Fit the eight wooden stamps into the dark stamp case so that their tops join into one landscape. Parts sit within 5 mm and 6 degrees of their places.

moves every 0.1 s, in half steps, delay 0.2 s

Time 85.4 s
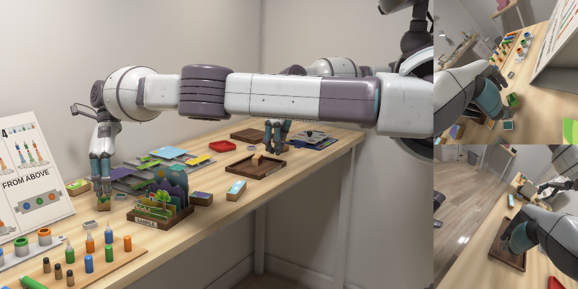C517 R552621641499600500439500420000t522547653i530565655m506566655e673569694 L423620560500600500486500599059t521481653i530402655m506402654e495546506

Rt501459501i495551499m502487451
Rt501460497i494546494m502497455
Rt501472496i495528494
Rt500482496
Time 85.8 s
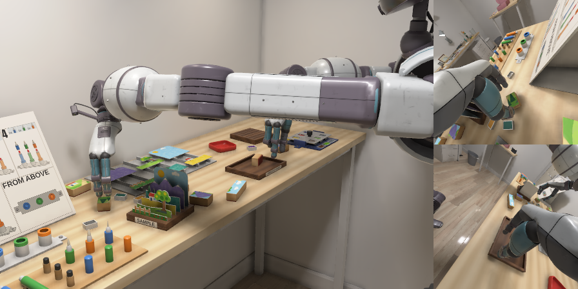C517 R551621641499600500439500420048t521511657i526610658m508549612e673569694 L423621560500600500486500599059t521481653i530402655m506402654e495546506

Rt499490498m500502496
Rm500502496
R494498501499498498500t500506501i499498501
R486494503498494496500t500510502i499494502
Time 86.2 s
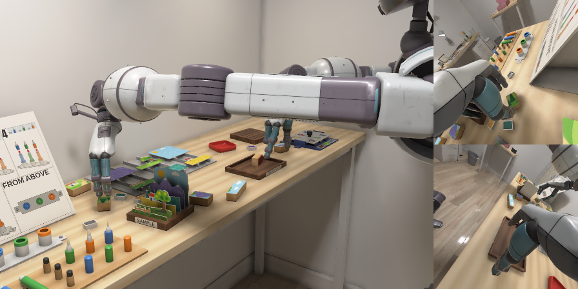C517 R552621641499600500439500420083t521488652i522629653m509553595e673569694 L423620560500600500486500599059t521481653i530402655m506402654e495546506

R470490507496486493500t500513501i499491501
R450490513495478487500t500512500i500490500
R436494516493472483500t500511500i500490500
R429500516492468481500t500510500i500491500
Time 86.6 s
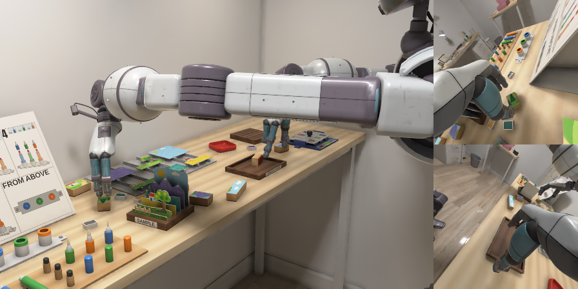C517 R548620642502600498445500417068t522499653i521620655m509554593e663577694 L423620560500600500486500599059t521481653i530402655m506402654e495546506

R439502513493472483500t500507500i500490500
R456502508496480488500t500506500i500490500
R478500505499490494500i500495500
R492500502499496498500t500501500
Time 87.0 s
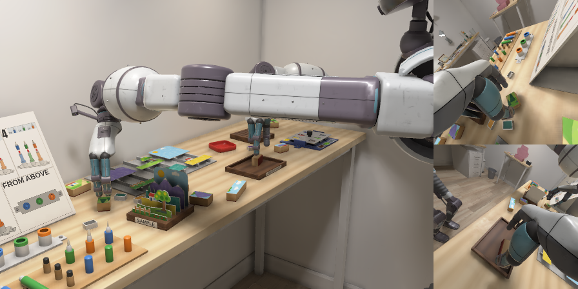C517 R536620645515599494462500408050t522510653i521608655m509554593e640588691 L422621560500600500486500599059t521481653i530402655m506402654e495546506

Rt500504500i500495500m500500498
Rt500499500i500499500m499500500
Rt500505500i500495500m500500499
R500502500t500499500i500501500m500500501
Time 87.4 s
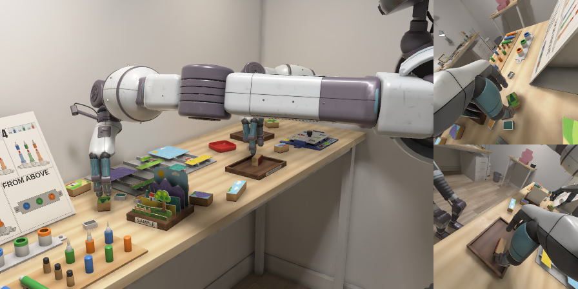C517 R534620646516598493464500407044t522514653i521602655m509554592e638588691 L423620560500600500486500599059t521481653i530402655m506402654e495546506

R501508502500496500500
R502518504500494500500
R501528502
R500534500
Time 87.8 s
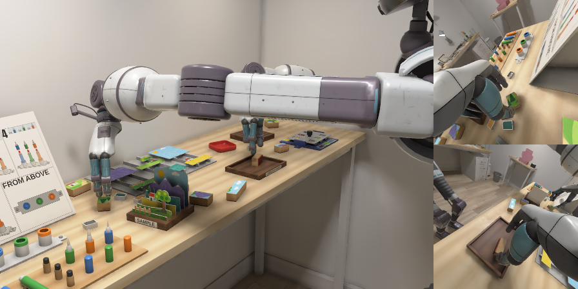C517 R534621646516598494466500406044t522514653i521602655m509554593e638589690 L423620560500600500486500599059t521481653i530402655m506402654e495546506

R500534500
R500532500e504504500
R500526500
R500518500
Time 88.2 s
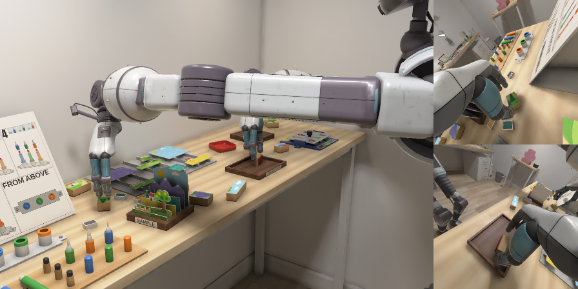C517 R534627646516598494467500406044t522513653i521602655m509554593e639591690 L422621560500600500486500599059t521481653i530402655m506402654e495546506

hold
R500504500
R500500500
hold
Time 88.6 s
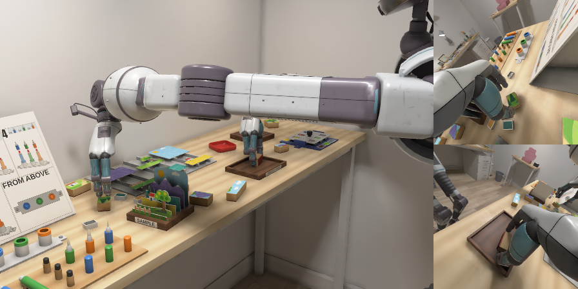C517 R534631646516598494467500406044t522513653i521602655m509554593e639591690 L422620560500600500486500599059t521481653i530402655m506402654e495546506

hold
Rt500504500i500497500
Rt500505500i500495500
Rt500505500i500495500
Rt500504500i500495500
Rt499504500i500495500
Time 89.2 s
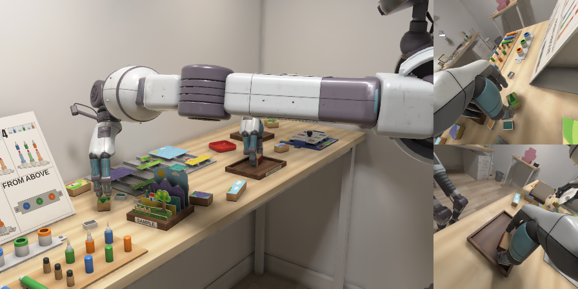C517 R534631646516598494467500406038t522518653i521598655m509554593e639591690 L423621560500600500486500599059t521481653i530402655m506402654e495546506

Ri500495500
Rt500504500i501495500
Rt500504500i500495500
Rt500504500i500495500
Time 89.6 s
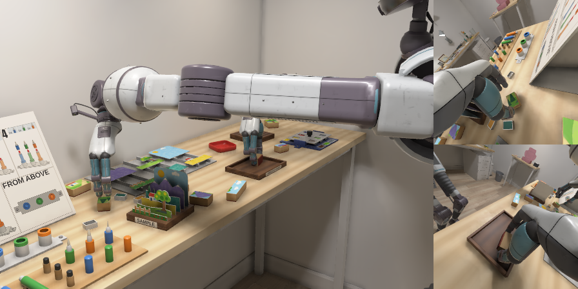C517 R534631646516598494467500406031t521521653i522592655m509554593e639591690 L423621560500600500486500599059t521481653i530402655m506402654e495546506

Rt500502500i500497500
Rt501506499i501493499m500500497
Rt501511498i501489498m500499496
Rt501511498m500499496
Rt501513498i502487498m500500496
Rm500500496
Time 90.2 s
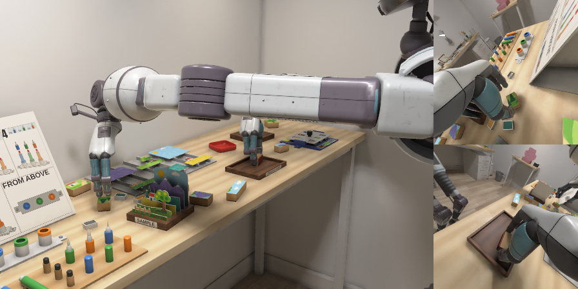C517 R534631646516598494467500406028t521524653i522590655m509554590e639591690 L423621560500600500486500599059t521481653i530402655m506402654e495546506

Rm500500496
Rm500500496
hold
R500496500m500500496
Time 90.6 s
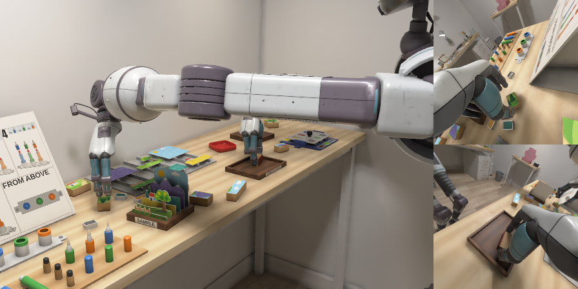C517 R534631646516598494467500406028t521524653i522590655m509554585e639591690 L423620560500600500486500599059t521481653i530402655m506402654e495546506

R500486500
R500478500503502505500
R501476497505504513500m500502498
R504478495508506523500
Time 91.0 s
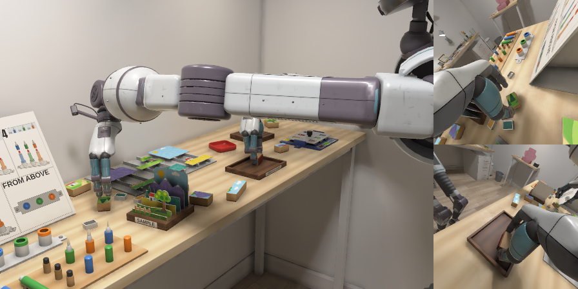C517 R534629646516599494467500406028t521524653i522590655m509554580e639590690 L422621560500600500486500599059t521481653i530402655m506402654e495546506

R507482492512508535500
R507486492517512543500
R507494487520514550500
R507498487525516555500
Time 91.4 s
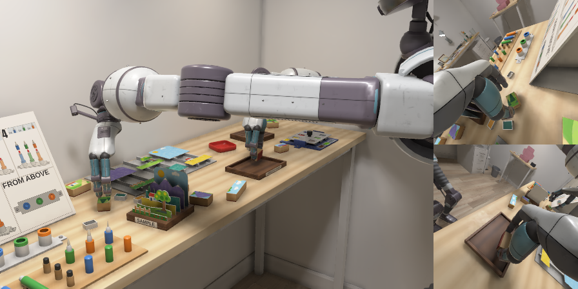C517 R534625645498600501462500407029t521524653i522590655m509556579e651586692 L422621560500600500486500599059t521481653i530402655m506402654e495546506

R506502485527518558500
R506504485528516555500
R505506484525512550500
R503508485524512544500
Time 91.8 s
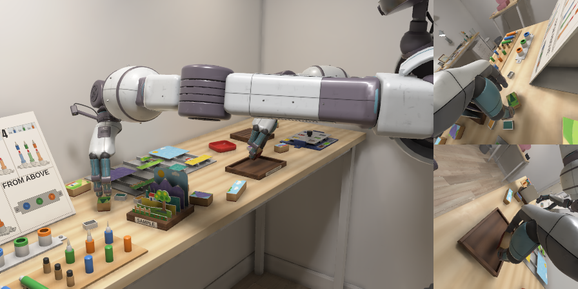C517 R534624644464591521451501413029t521524653i522590655m509556579e670577693 L423620560500600500486500599059t521481653i530402655m506402654e495546506

R502512487524510540500
R501514488523510538500
R501516488521510534500
R500518491519508531500e521540484
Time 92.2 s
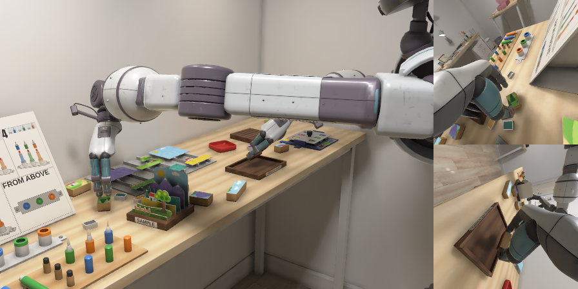C517 R533625642443573538445501417029t521524653i522590655m509556579e679574692 L422621560500600500486500599059t521481653i530402655m506402654e495546506

R499520494519508526500e517548482
R500522496514506517500
R501518497507504510500
R500516500
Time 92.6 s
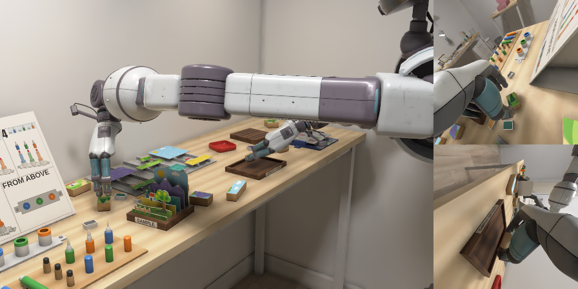C517 R533628640433555550440500420029t521524653i522590655m509556579e682582689 L423620560500600500486500599059t521481653i530402655m506402654e495546506

R500512500
R502508499
R504506495
R506506494
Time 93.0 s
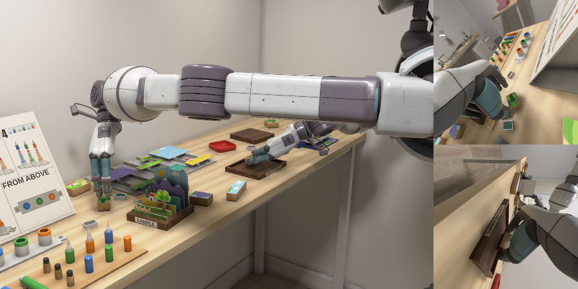C517 R533631640432552552439500420029t521524653i522590655m509556579e683585688 L423621560500600500486500599059t521481653i530402655m506402654e495546506

R506506494
hold
R502502499
hold
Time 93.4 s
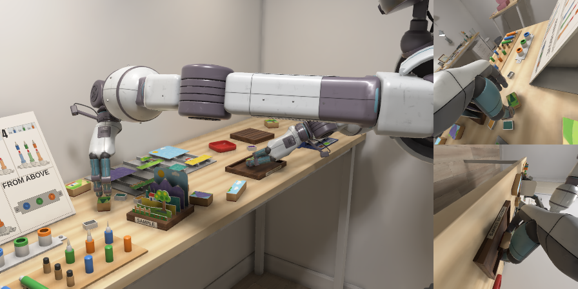C517 R534632639432552552439500420028t520524653i522590655m509556579e684585688 L423620560500600500486500599059t521481653i530402655m506402654e495546506

hold
Rt502511499i501489498
Rt501505499i501495499
Rt500499500i500501500
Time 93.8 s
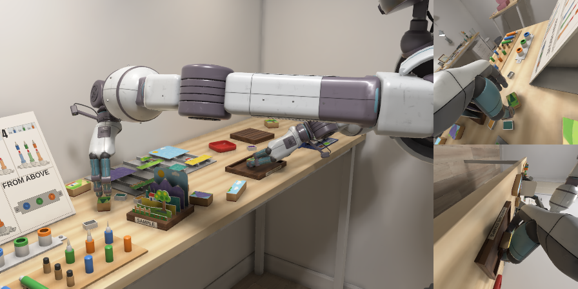C517 R534632639432552552439500420029t521524653i522590655m509556579e684585688 L423620560500600500486500599059t521481653i530402655m506402654e495546506

hold
hold
Rt500499500i500501500
Rt500498500i500502500
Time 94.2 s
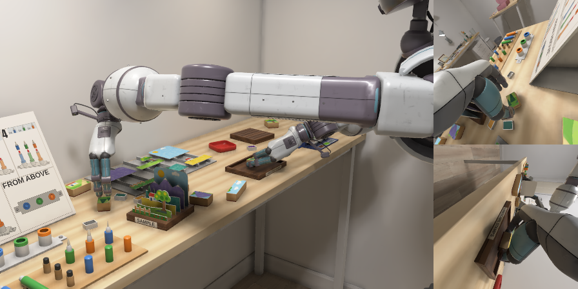C517 R534632639432552552439500420031t521522653i522591655m509556579e684585688 L423620560500600500486500599059t521481653i530402655m506402654e495546506

Rt500494500i499507500m500499502
Rt500492500i499509500m500499507
Rt501492500i500509500m500498509
Rt501496500i500505500m500499509
Rm500500507
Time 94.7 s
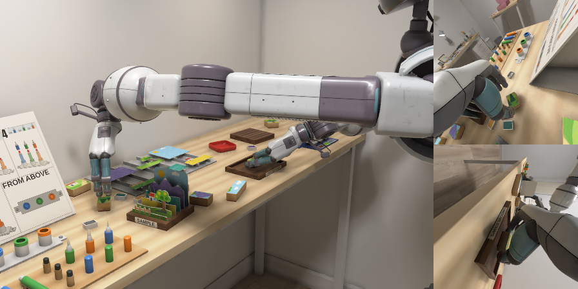C517 R534632639432552552439500420041t520515653i521599655m509554583e684585688 L423620560500600500486500599059t521481653i530402655m506402654e495546506

hold
hold
hold
Rm500500501
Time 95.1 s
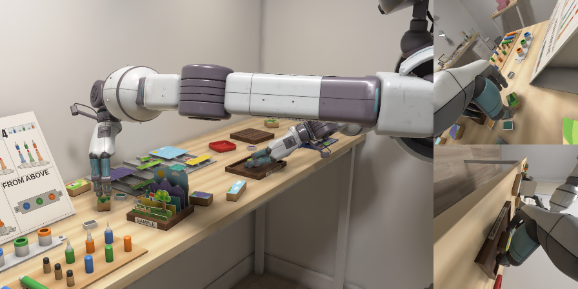C517 R534632639432552552439500420045t522513653i521603655m509554592e684585688 L423620560500600500486500599059t521481653i530402655m506402654e495546506

hold
R500494500
R500486500
R500474500498500496500
R498466501493500490500
R496462505485500481500
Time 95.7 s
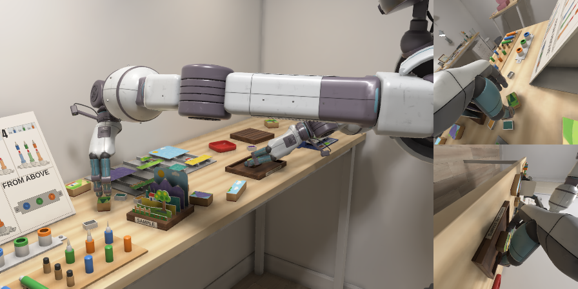C517 R534629639432553551439500421045t521513653i521603655m509554593e683584688 L423621560500600500486500599059t521481653i530402655m506402654e495546506

R494466506479500473500
R492468507475500466500
R492474507472500461500
R492478507468500458500
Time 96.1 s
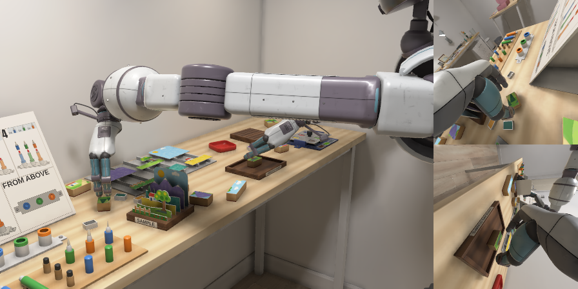C517 R533623640443569544439500421045t521513653i521603655m509554593e678576692 L423620560500600500486500599059t521481653i530402655m506402654e495546506

R490482507465498455500
R488486511461500448500
R485490510458500443500
R487494509460500447500
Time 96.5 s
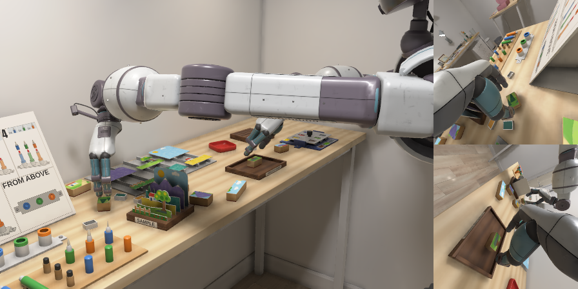C517 R533620641467591525439500421045t521513653i521603655m509554593e667578693 L423620560500600500486500599059t521481653i530402655m506402654e495546506

R489498508467500456500
R492500507477500469500
R496502502488500482500
R498500501495500491500
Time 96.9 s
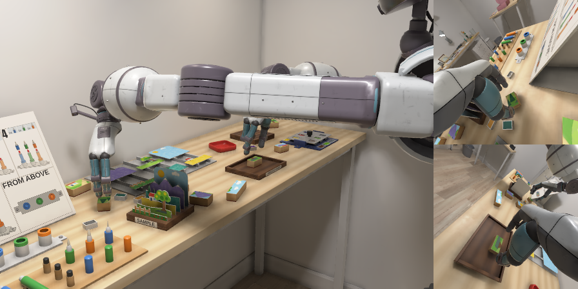C517 R532619642496600502440499420045t521513653i521603655m509554593e653585692 L422621560500600500486500599059t521481653i530402655m506402654e495546506

hold
hold
hold
hold
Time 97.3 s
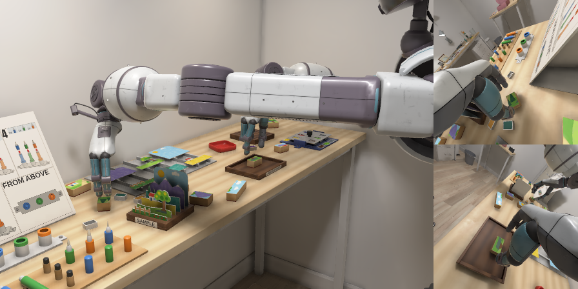C517 R532619642500600500440500420045t521513653i521603655m509554593e651586692 L422621560500600500486500599059t521481653i530402655m506402654e495546506

hold
Rt500497501i501505501m499501507
Rt500489501i503513501m498507528
Rt500481500i506518500m497535552
Rt500480499i505520498m500562552
Rt500485498i503510498m501560531
Rt500492498i503507498m498537507
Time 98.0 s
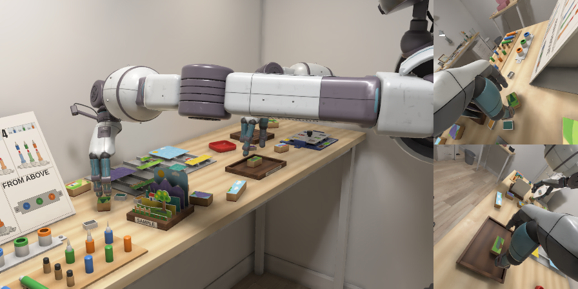C517 R532619642500600500440500420078t521498654i527621655m508572637e651586692 L423621560500600500486500599059t521481653i530402655m506402654e495546506

Rm499521499
hold
hold
Rm500502500
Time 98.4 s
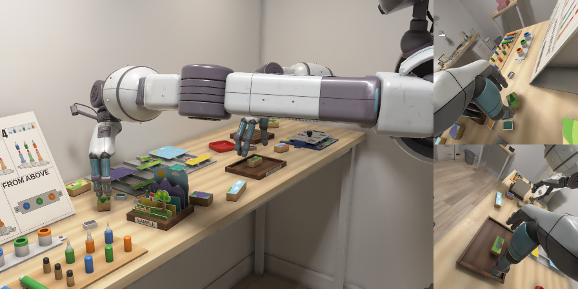C517 R532619642500600500440500420119t521486652i530630653m506626654e651586692 L423620560500600500486500599059t521481653i530402655m506402654e495546506

hold
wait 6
R500490500t500507501i500493501m500497500
R502480499t500511501i500489501m500493500
R504470498t500513501i500488501m500490500
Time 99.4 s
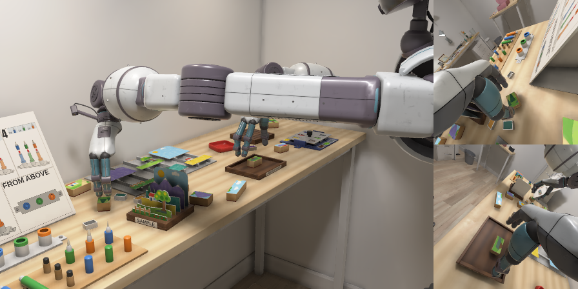C517 R532619642500600500440500420119t521488652i530628654m506630654e651586692 L423621560500600500486500599059t521481653i530402655m506402654e495546506

R504470498500502500500t500511500i500489500m500489500
R504478498t500511500i500490500m500489500
R504490495t500511500i500489500m500490500
R504504495i500493500m500490500
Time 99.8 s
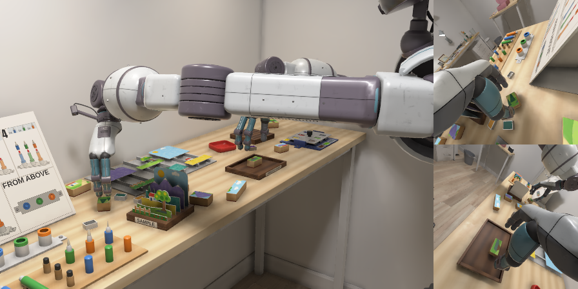C517 R532614641499600500439500421090t521504653i530612654m506616654e650584693 L423620560500600500486500599059t521481653i530402655m506402654e495546506

R503512496t500506500i500494500m500489500
R502522499t500504500i500495500m500495500
R502528499t500504500m500495500
R502528499t500501500m500499500
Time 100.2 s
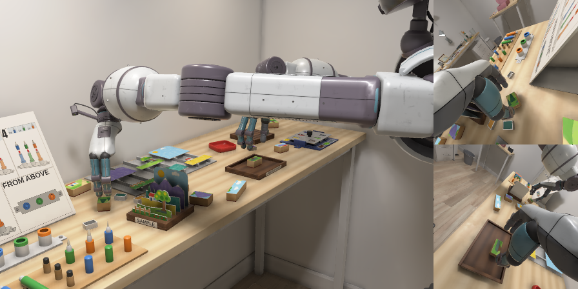C517 R533615641500600500439500421071t521512653i530603654m506604654e651584693 L423621560500600500486500599059t521481653i530402655m506402654e495546506

R500520500t500505500i500496500m500498500
R500510500t500501500i500499500m499498500
R500504500t500503500i500498500
Rt500499500i500501500
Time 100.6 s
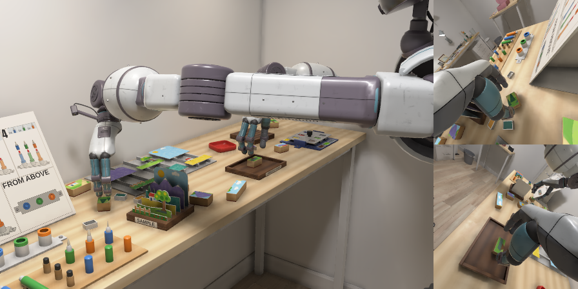C517 R533620641500600500439500421064t522516653i530599654m506602654e652586692 L423621560500600500486500599059t521481653i530402655m506402654e495546506

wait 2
R500510500
R498522501
R498536501
R500542500
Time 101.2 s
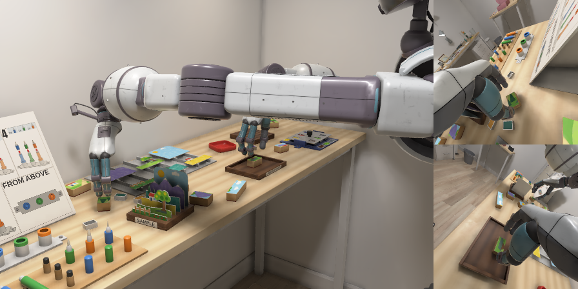C517 R533622641500600500439500421065t522516653i530600654m505601654e652586692 L423620560500600500486500599059t521481653i530402655m506402654e495546506

R499538498
R500526500e504502500
R500512500e501496502
hold
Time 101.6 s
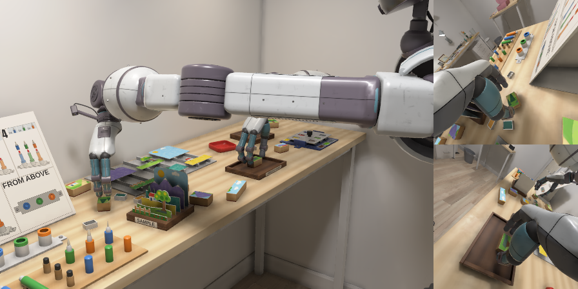C517 R533629640500600500439500421065t522516653i530600654m505601654e653588691 L422620560500600500486500599059t521481653i530402655m506402654e495546506

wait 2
Rt500502500i500498500m500499500
Rt500505500i500495500m500495500
hold
Rt500504500i500495500m500495500
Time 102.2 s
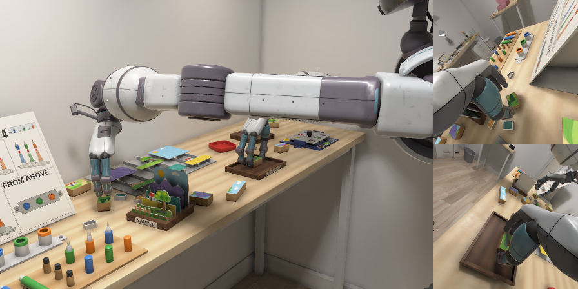C517 R533629641500600500439500421063t522516653i530599654m505601654e653588692 L423620560500600500486500599059t521481653i530402655m506402654e495546506

Rt500504500i500495500m500495500
Rm500495500
Rt500504500i500496500m500495500
Rt500499500i500496500m500495500
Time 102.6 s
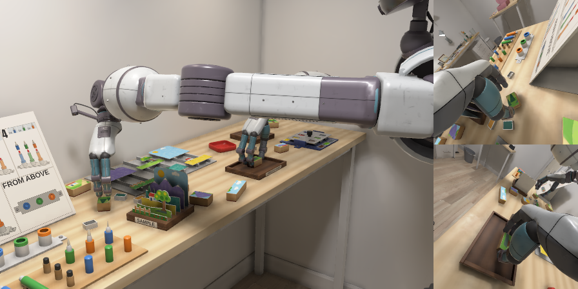C517 R533629641500600500439500421051t522522653i530593654m505594654e653588692 L423620560500600500486500599059t521481653i530402655m506402654e495546506

Rt499500500i499500500m501500500
Rt500505500i500498500
Rt501511498i500496499m500499499
Rt501513498i500494499m500497499
